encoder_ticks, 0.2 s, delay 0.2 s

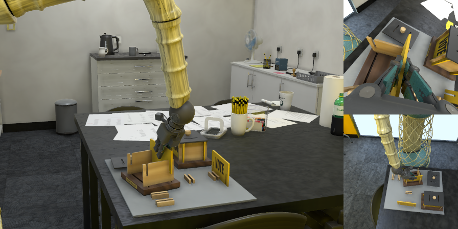R joints 111 21 6 96 -130 34 -149, 723 -213 128, 5 63 -77, 100 -8 0, 5. Torso joints 814. Camera -103 -1468 635, 56 80 -24, 82 -57 1
3312,2292,2113,3142,566,2433,348,5,814

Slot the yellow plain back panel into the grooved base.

3308,2289,2112,3138,563,2437,349,0,814
